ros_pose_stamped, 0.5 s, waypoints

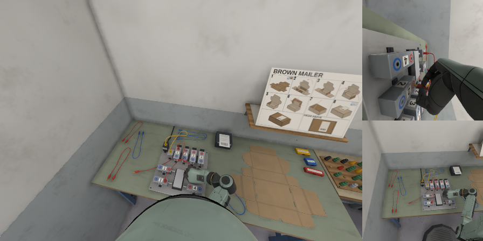R 464 -15 74, 71 26 -66, -26 96 10, 0, tips 23 41 129, 24 67 131, 8 54 78, -13 51 68. Base. Head 7 46. Camera 109 10 893, 69 8 -72, 11 -99 0
pose: {position: {x: 0.4639, y: -0.0150, z: 0.0742}, orientation: {x: -0.098, y: 0.906, z: 0.098, w: 0.400}}
gripper: {position: 0.0002}
thumb: {thumb_x: 0.0226, thumb_y: 0.0411, thumb_z: 0.1287}
index: {index_x: 0.0245, index_y: 0.0671, index_z: 0.1311}
middle: {middle_x: 0.0082, middle_y: 0.0538, middle_z: 0.0779}
ring: {ring_x: -0.0135, ring_y: 0.0508, ring_z: 0.0685}
base: {forward: 0.0000, left: 0.0000, turn_left: 0.000}
head: {pan: 0.115, tilt: 0.801}

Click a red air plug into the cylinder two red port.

pose: {position: {x: 0.4597, y: -0.0165, z: 0.0708}, orientation: {x: -0.098, y: 0.906, z: 0.098, w: 0.399}}
thumb: {thumb_x: 0.0234, thumb_y: 0.0453, thumb_z: 0.1268}
index: {index_x: 0.0246, index_y: 0.0633, index_z: 0.1291}
middle: {middle_x: 0.0082, middle_y: 0.0538, middle_z: 0.0781}
ring: {ring_x: -0.0135, ring_y: 0.0508, ring_z: 0.0695}
base: {forward: -0.0001, left: 0.0000, turn_left: 0.000}
